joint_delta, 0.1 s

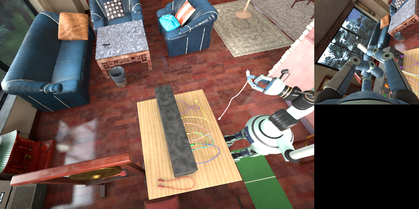R joints -20 -44 131 -94 63 -87, 306 -134 635, 73 -68 1, 1 -1 -100, 13, tips 0 28 99, 7 5 146, -6 5 146. Torso joints 304. Base. Camera 785 353 1254, 5 -51 -86, -99 6 -9

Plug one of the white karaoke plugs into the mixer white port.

R500500500500500500501t500500500i485499492m514499493 B500500500
